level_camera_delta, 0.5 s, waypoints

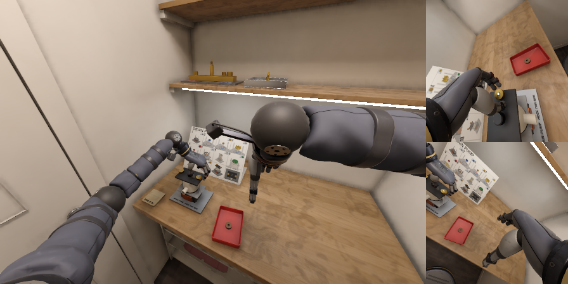R 114 271 283, 0 100 0, 38 0 93, 96, tips 15 -12 123, 21 106 124, 4 106 125, -13 107 122, -28 104 102. L -69 480 532, 0 100 0, -100 0 6, 36, tips 16 -21 124, 24 -72 126, 6 -72 125, -10 -41 63, -21 -39 58. Base. Camera 653, 0 48 88, 100 0 0

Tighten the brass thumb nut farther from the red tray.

R500500500500500500500t500500500 L493470504500489500499t500500500i500500500m500500500r500501503l500500502 B500500500
